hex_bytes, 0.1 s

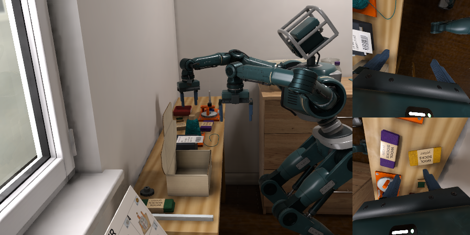R 32 557 1877, 0 100 -1, -96 0 -28, 60. L 219 521 1492, 0 100 0, 99 0 -15, 110. Base. Camera 1484, -2 32 95, 100 7 0

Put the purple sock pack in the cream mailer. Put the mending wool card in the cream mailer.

80080080080080080074380080080080080080000093482B77F
